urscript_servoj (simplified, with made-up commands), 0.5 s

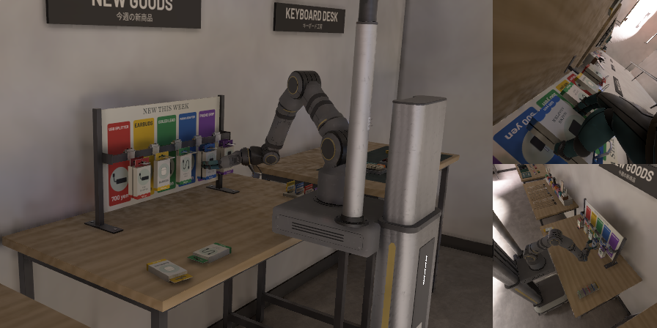R joints 24 44 0 107 -69 -69 -57, 594 -47 154, 98 1 -19, -1 100 0, 53, tips 13 6 105, 18 71 105, 4 72 105. Torso joints 575. Base. Camera -687 1516 622, 57 -79 -22, -81 -59 3
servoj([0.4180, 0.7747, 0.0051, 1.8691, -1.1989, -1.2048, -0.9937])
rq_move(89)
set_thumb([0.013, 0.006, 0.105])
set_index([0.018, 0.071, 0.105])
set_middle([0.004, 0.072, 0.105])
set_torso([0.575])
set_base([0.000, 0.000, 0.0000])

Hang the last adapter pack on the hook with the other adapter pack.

servoj([0.4168, 0.7812, 0.0058, 1.8612, -1.1972, -1.2028, -0.9933])
rq_move(92)
